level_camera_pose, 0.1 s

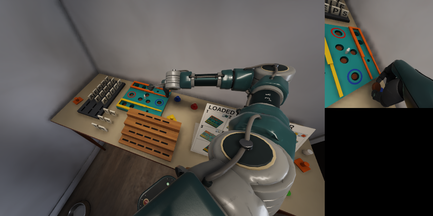R 25 534 484, 9 100 2, -23 0 97, 9, tips 15 30 124, 15 65 125, 7 45 65, -10 42 58, -22 41 53. Base. Head -34 54. Camera 690, 0 82 58, 100 0 0
R506633371509600502477500597009t500500500i500500500m500500500r500500500l500500500 B500500500 E500500

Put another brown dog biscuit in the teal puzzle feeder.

R493635372508600504464500593000t501505499i501494498 E501500
